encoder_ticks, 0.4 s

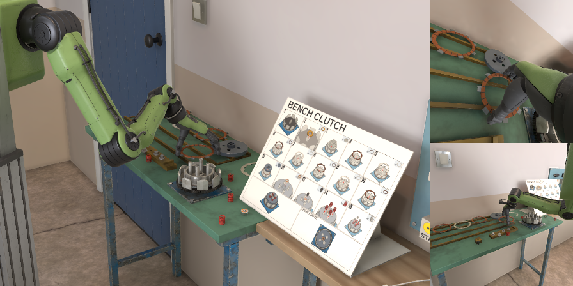R joints -5 31 112 -86 60, 433 -374 36, 1 1 -100, 62 -78 0, 96, tips 15 -9 124, 23 113 120, 3 112 122, -14 116 117. Torso joints 714. Base. Camera -1143 -1262 844, 82 42 -40, 46 -89 1
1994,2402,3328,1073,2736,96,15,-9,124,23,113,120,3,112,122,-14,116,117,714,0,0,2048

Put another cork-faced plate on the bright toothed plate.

2039,2396,3399,955,2725,91,15,-5,125,23,112,121,3,110,122,-13,114,118,714,0,0,2048
